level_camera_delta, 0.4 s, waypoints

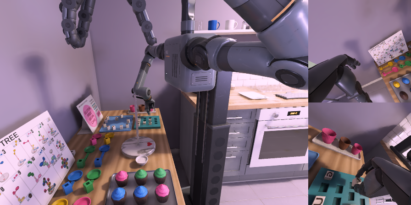R -54 474 1197, 0 100 0, 36 0 93, 6, tips 16 31 123, 25 61 124, 6 45 64, -14 42 56. L -63 -22 281, 0 100 0, 97 0 23, 96, tips 17 13 122, 29 -106 123, 6 -107 125, -18 -107 121. Base. Camera 549, -1 31 95, 100 3 0

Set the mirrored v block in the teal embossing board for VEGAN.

R505521501500491500494t502510497i499491496m500500500r500499500 L500500500 B500500500
